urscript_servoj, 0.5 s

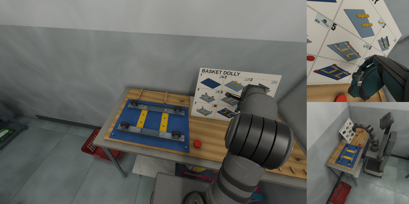R joints -11 18 -37 98 0 32 17, 524 -202 1010, 0 -1 -100, 78 -63 1, 10, tips 15 23 90, 15 55 92, 5 37 53. Torso joints 520. Base. Head 11 45. Camera 20 174 1495, 69 14 -71, 19 -98 0
servoj([-0.1884, 0.3158, -0.6525, 1.7018, -0.0036, 0.5572, 0.3025])
rq_move(223)
set_thumb([0.015, 0.023, 0.090])
set_index([0.015, 0.055, 0.092])
set_middle([0.005, 0.037, 0.053])
set_torso([0.520])
set_base([0.000, 0.000, 0.0000])
set_head([0.1941, 0.7857])

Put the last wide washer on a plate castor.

servoj([-0.8742, 0.3016, -0.9397, 1.7857, -0.3878, 0.8073, 1.1458])
rq_move(255)
set_thumb([0.015, 0.028, 0.089])
set_index([0.016, 0.049, 0.089])
set_base([0.000, 0.000, -0.0001])
